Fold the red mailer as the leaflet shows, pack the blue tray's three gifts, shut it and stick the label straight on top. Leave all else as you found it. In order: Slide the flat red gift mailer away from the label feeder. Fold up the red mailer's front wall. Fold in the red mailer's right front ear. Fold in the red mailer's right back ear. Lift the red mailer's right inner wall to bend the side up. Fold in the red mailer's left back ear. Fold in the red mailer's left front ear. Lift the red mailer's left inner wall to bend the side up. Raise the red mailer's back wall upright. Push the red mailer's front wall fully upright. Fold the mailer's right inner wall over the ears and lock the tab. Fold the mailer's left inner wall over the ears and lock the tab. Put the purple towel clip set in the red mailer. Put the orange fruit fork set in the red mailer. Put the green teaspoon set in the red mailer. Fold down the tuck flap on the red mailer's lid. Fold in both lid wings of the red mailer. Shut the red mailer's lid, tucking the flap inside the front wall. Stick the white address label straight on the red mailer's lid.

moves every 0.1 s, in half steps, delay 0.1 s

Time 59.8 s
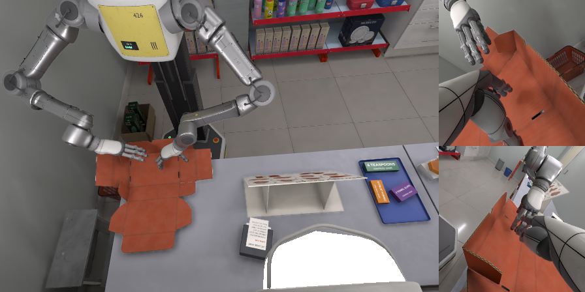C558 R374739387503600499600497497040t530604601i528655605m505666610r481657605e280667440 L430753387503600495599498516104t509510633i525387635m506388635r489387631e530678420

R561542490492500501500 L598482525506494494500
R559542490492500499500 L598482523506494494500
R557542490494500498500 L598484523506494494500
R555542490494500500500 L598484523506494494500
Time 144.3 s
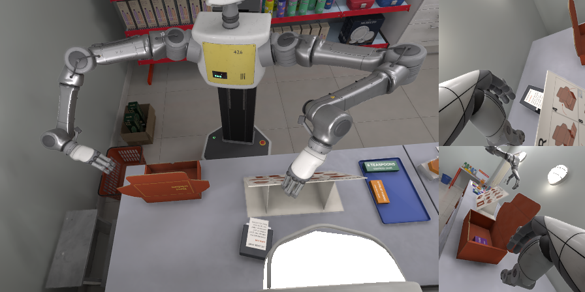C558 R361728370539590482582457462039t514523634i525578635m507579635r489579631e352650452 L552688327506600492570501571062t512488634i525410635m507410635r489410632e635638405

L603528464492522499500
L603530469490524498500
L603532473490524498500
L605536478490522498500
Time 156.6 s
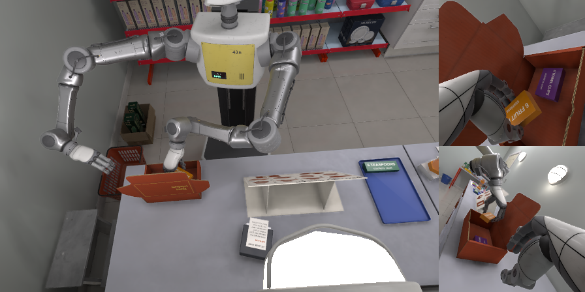C558 R361728370539590482582457462039t514523634i525578635m507579635r489579631e352650452 L437741365518598489553500585043t513481634i525422635m507422635r489422632e529678369

Lt498485497
Lt498485497
L503500499t498485497
Lt498485497
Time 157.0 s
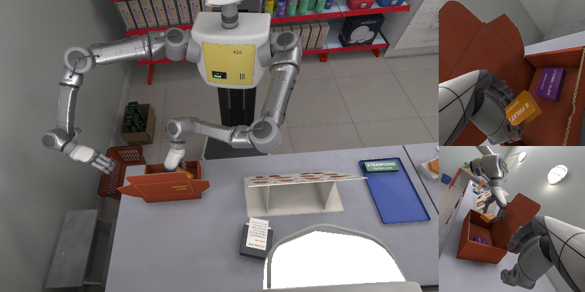C558 R361728370539590482582457462039t514523634i525578635m507579635r489579631e352650452 L438741365517598489553500585043t513481634i525422635m507421635r489422632e529678369

L504498500t498485497
Lt498485498
Lt498485498
L504504502t498485498
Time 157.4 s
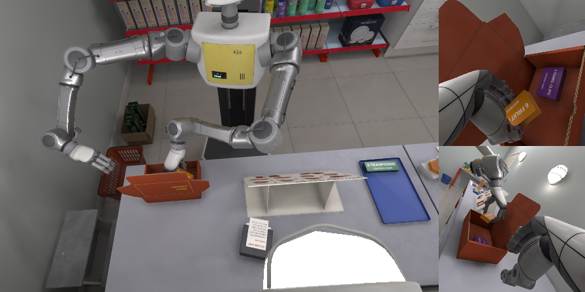C558 R361728370539590482582457462039t514523634i525578635m507579635r489579631e352650452 L438742364517598489553500585043t513481634i525422635m507421635r489422632e529678369

L504536502t498485497e493516506
L504570500t498485497e491536511
L504586500t498485497i499507499e491550516
L502584501500500500500t498485497e490554518
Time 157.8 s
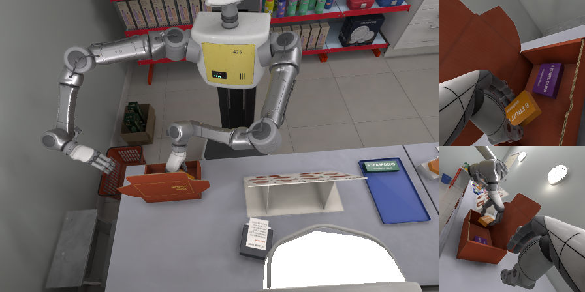C558 R361728370539590482582457462039t514523634i525578635m507579635r489579631e352650452 L438749364517598489553500585043t513481634i525422635m507422635r489422632e529681370

L502570501t498485497e491544516
L503552503t498485497
L504526502t498485497
Lt498485497
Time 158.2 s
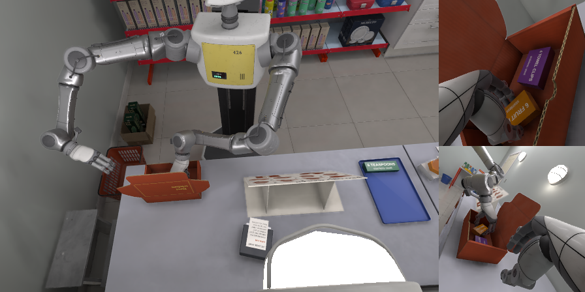C558 R361728370539590482582457462039t514523634i525578635m507579635r489579631e352650452 L438765364518598489553500585043t513480634i525422635m507421635r489422632e528691373

Lt498485497
Lt498485497
L503498503t498489498i499506499m500504499
Lt499496500i500502500m500501500r500501500
Lt500501500i500499500m500499500r500499500
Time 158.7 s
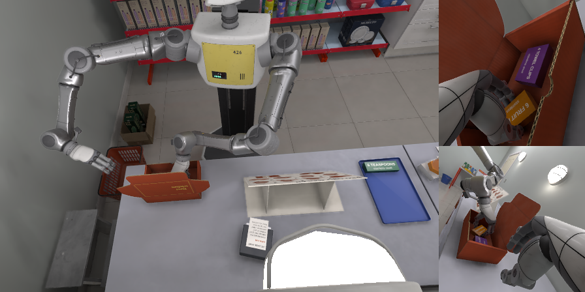C558 R361728370539590482582457462039t514523634i525578635m507579635r489579631e352650452 L438766364517598489553500585043t513481634i525422635m507421635r489422632e528691373

hold
Li500499500m500499500r500499500
Lt500501500i500499500m500499500r500498500
Lt500502500i500497500m500497500r500497500
Lt499506500i500492500m500493500r500492500
Li500492500m500492500r500491500
Lt500503500
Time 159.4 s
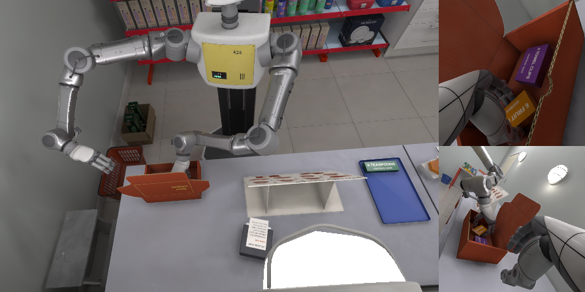C558 R361728370539590482582457462039t514523634i525578635m507579635r489579631e352650452 L438766364517598489553500585052t513485634i525417636m507417636r489417632e528691373

Li500498500
Lt500499500
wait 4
L503498503
hold
hold
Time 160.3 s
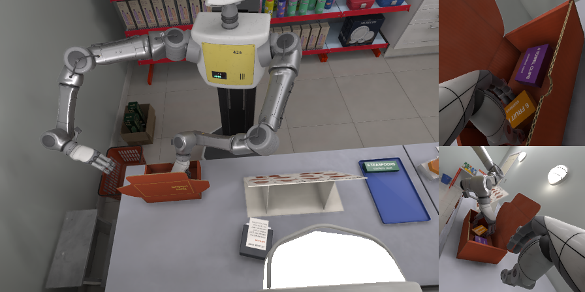C558 R361728370539590482582457462039t514523634i525578635m507579635r489579631e352650452 L438766364517598489553500585060t512487634i525411636m507411636r489410632e528691373

hold
Le503522508
L501498503e512564523
Le518596538
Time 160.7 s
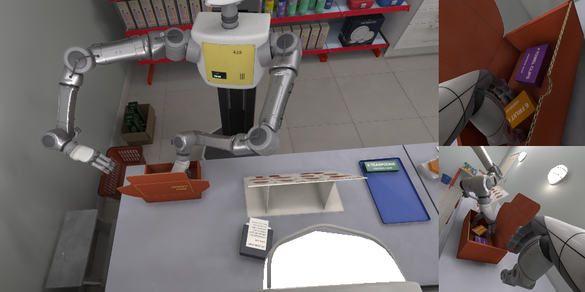C558 R361728370539590482582457462039t514523634i525578635m507579635r489579631e352650452 L438766364517598489553500585060t512487634i525411636m507411636r489410632e529693374

Le515604550
Le507600558
Le500594565
Le493588571
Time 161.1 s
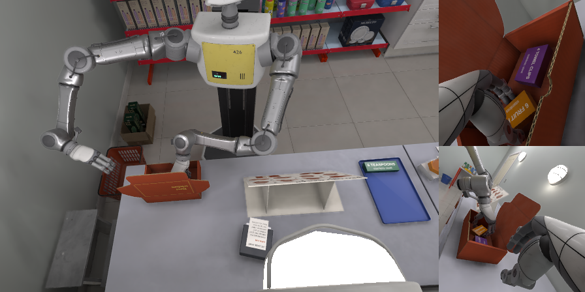C558 R361728370539590482582457462039t514523634i525578635m507579635r489579631e352650452 L438766364517598490553499585060t512487634i525411636m507411636r489410632e532713383

Le486582577
Le479574583
L502498501e473564586
Le468556589
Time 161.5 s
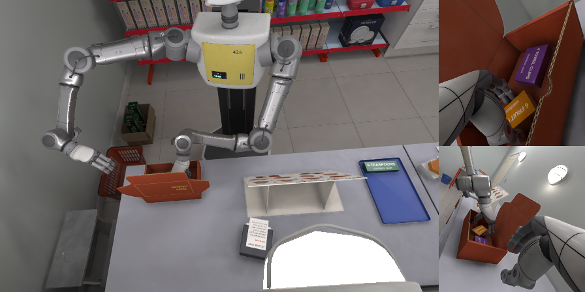C558 R361728370539590482582457462039t514523634i525578635m507579635r489579631e352650452 L438766364517598490553499585060t512487634i525411636m507411636r489410632e531730398

L503470503t500501500i500499500
L503426503e487476475
L503394503497498501500e499438423
L507386505497498501500e503422409
